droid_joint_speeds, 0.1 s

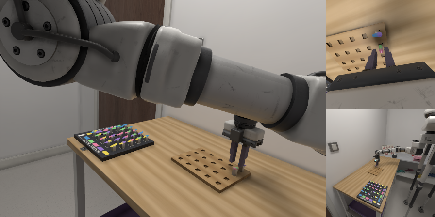R joints 50 79 -96 99 -102 86 52, 750 6 63, 0 -1 -100, -2 -100 1, 22. Torso joints 687. Base. Camera 163 -272 382, 64 72 -27, 76 -64 9

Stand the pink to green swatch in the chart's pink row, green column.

[0.01, -0.12, -0.15, -0.06, -0.14, -0.13, -0.04, 0.80, -0.001, 0.000, 0.000, 0.00]
